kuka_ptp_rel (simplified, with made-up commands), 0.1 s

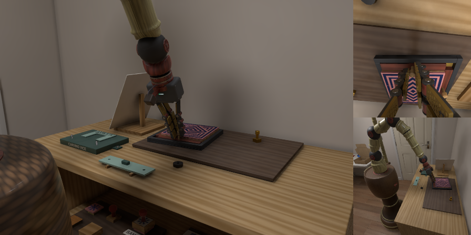R joints -12 17 40 94 -14 5 9, 644 127 62, 39 6 -92, -28 96 -6, 12. Torso joints 281. Base. Camera 14 -480 319, 70 68 -24, 69 -72 -1

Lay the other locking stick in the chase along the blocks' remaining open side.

PTP_REL {A1 0.00, A2 -0.03, A3 0.20, A4 -0.09, A5 -0.14, A6 -0.08, A7 0.14}
GRIP(24.7)
